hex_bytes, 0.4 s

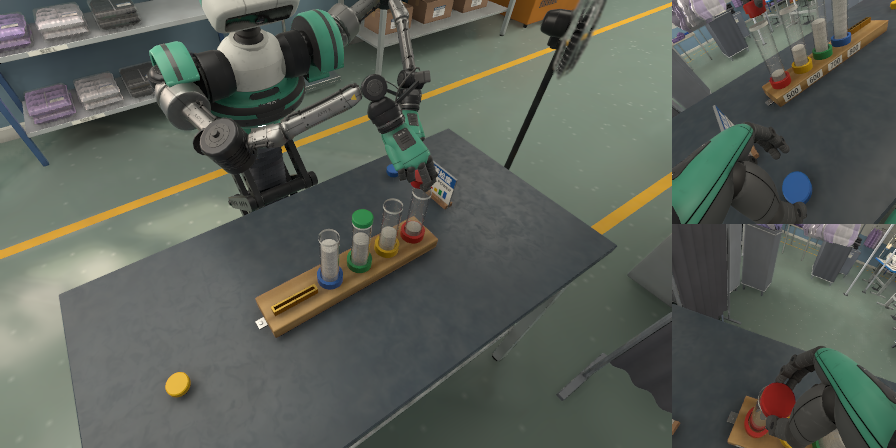R 186 550 620, 28 95 15, 44 2 -90, 38, tips 15 20 124, 24 73 126, 6 72 125, -10 43 56, -22 42 51. L 182 712 898, -27 96 -9, -29 1 96, 63, tips 15 -8 124, 24 -86 126, 6 -86 125, -10 -40 66, -21 -40 59. Base. Camera 786, 0 75 66, 100 0 0

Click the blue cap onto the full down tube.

83186E8647FF7E480CC218008008008008008008008008008008008008008008007C48218A67F7801830579800800800800800800800800800800800800800800800800800800
